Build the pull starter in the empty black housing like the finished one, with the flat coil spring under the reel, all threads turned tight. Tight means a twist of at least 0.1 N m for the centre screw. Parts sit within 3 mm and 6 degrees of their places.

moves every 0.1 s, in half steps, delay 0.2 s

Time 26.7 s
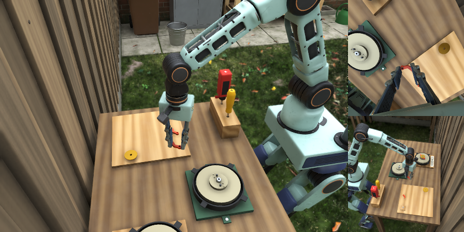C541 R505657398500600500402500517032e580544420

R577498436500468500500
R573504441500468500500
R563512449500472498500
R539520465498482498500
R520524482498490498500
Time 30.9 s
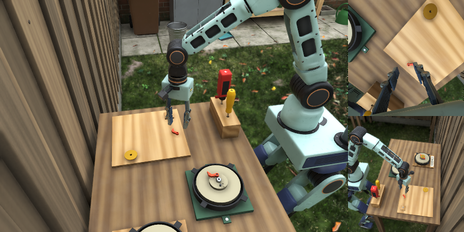C541 R501664437500600499409500540051e574546431

R498520502
hold
hold
R500500498
hold
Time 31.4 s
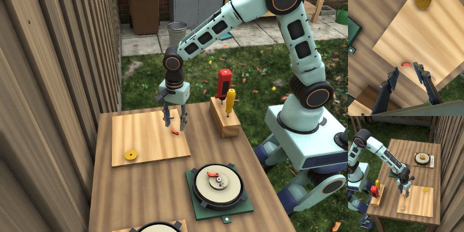C541 R500669439500600500409500542051e570548431

hold
R502516500
R502530498
R500532498498502500500
R500528500
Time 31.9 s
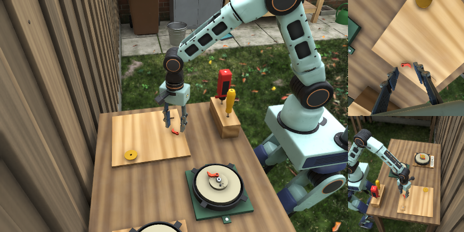C541 R500673439500600500409500542051e569549430

R500516502
hold
hold
R500500500500500500469
hold
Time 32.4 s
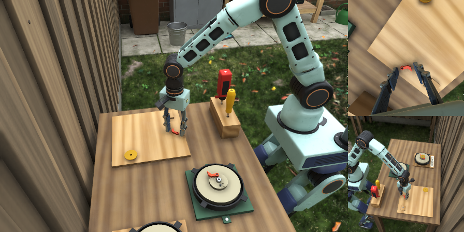C541 R500676439500600499410500543051e567551431

hold
hold
hold
hold
hold
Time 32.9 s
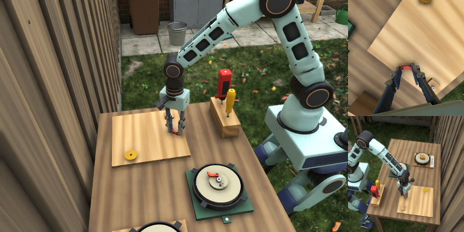C541 R500676439500600499410500543032e567551431

hold
R500480500
R502456498
R506432492500508500500
R508422484500516500500
R513436474502526500500
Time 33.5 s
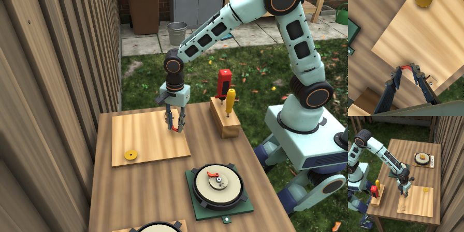C541 R500668438500600499411500545032e572547431

R517464468500532498500
R519484464500536498500
R519492464500538500500
R519496462500536500500
R519498464500536498500
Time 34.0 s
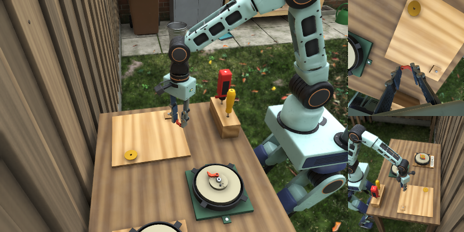C541 R505658429499600500428500570032e581543427

R517500464500536498500
R519500462498536500500
R519498464498536500500
R519498464500536500500
R519500464500536498500
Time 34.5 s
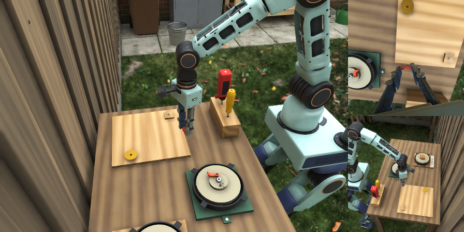C541 R510657419499600499457500590032e585542424

R519500464500538500500
R517498464500538500500
R519498464500536500500
R519500464498536498500
R519500464498536500500
